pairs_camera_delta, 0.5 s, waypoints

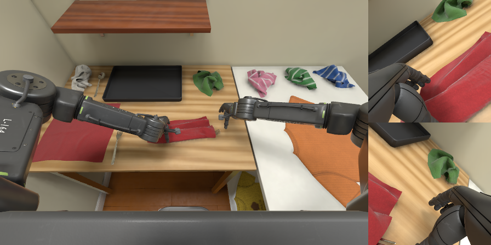R 180 -19 720, -5 58 82, -9 -82 57, 80, tips 13 -7 104, 18 85 105, 3 86 106, -11 85 103, -24 85 87. L -73 38 695, 15 56 82, 7 82 -57, 81, tips 12 9 104, 18 -86 105, 3 -88 105, -11 -89 102, -23 -84 88. Base. Head 0 57. Camera 1503, 0 -54 -84

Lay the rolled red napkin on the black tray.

R: position x=-5 y=+16 z=+25 rotation rx=+2.2 ry=-0.1 rz=+0.0 grip=-1 thumb thumb_x=+0 thumb_y=+0 thumb_z=+0 index index_x=+0 index_y=+0 index_z=+0 middle middle_x=+0 middle_y=+0 middle_z=+0 ring ring_x=+0 ring_y=+0 ring_z=+0 little little_x=+0 little_y=+0 little_z=+0 | L: position x=-2 y=+24 z=+23 rotation rx=+2.2 ry=-0.1 rz=+0.1 grip=-1 thumb thumb_x=+0 thumb_y=+0 thumb_z=+0 index index_x=+0 index_y=-2 index_z=-1 middle middle_x=+0 middle_y=+1 middle_z=+0 ring ring_x=+0 ring_y=+0 ring_z=+0 little little_x=-1 little_y=-2 little_z=-2 | base forward=+0 left=+0 turn_left=+0.0
